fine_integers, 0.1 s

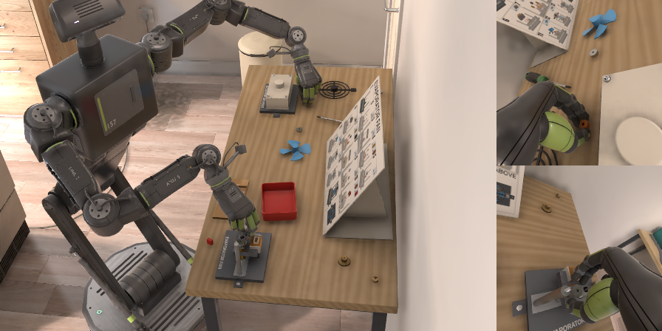R 559 -37 953, 1 0 -100, 99 -17 1, 28, tips 15 26 124, 24 68 125, 6 69 126, -10 40 66, -22 40 59. L 319 626 878, 0 0 -100, -85 52 0, 7, tips 15 -33 124, 24 -58 126, 6 -54 125, -10 -40 59, -21 -40 54. Base. Camera 1350 -926 2193, -49 58 -65, 80 60 -7
55945,-3714,95302,24026,20188,105,2757,1451,2587,12421,2397,6772,12529,630,6916,12580,-965,4033,6585,-2171,3952,5905,31891,62603,87766,-15304,27405,-13,744,1525,-3319,12430,2354,-5754,12554,628,-5372,12497,-967,-4004,5922,-2095,-4027,5387,0,0,0

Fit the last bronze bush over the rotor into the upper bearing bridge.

55730,-3769,95332,24073,20139,37,1305,1426,2511,12337,2398,6752,12525,540,5747,12158,-966,4038,6573,-2134,3956,5831,31825,62349,87893,-15301,27401,-13,0,1599,-4096,12249,2252,-5285,12423,610,-5020,12363,-977,-4008,5861,-2123,-4068,5263,-2,-2,-6
